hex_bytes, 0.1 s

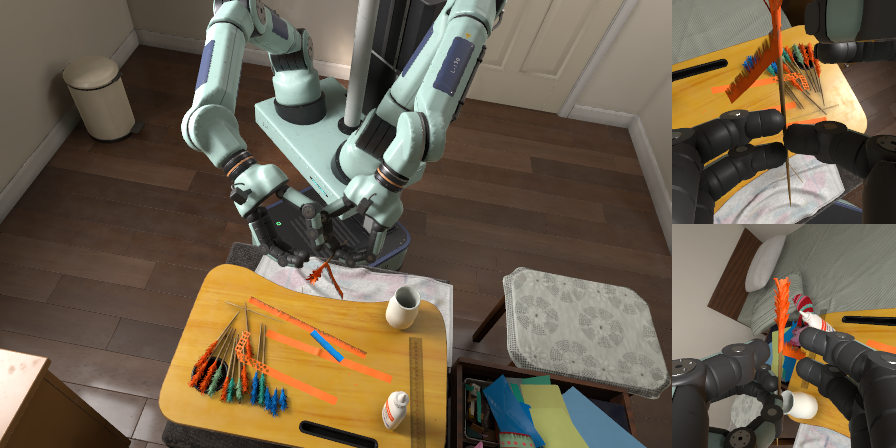R 5 704 476, 67 43 -61, -65 74 -18, 24, tips 0 -24 177, 15 23 178, -15 23 178. L 67 764 510, -45 82 -34, -81 -22 54, 0, tips 0 11 159, 15 -9 160, -15 -9 160. Camera 1325, 7 79 60, 100 -9 0

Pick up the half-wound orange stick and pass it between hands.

7F97F385E800800800DF18007E380A800800800800800800800800800800800800FFF800800800800800800800800800
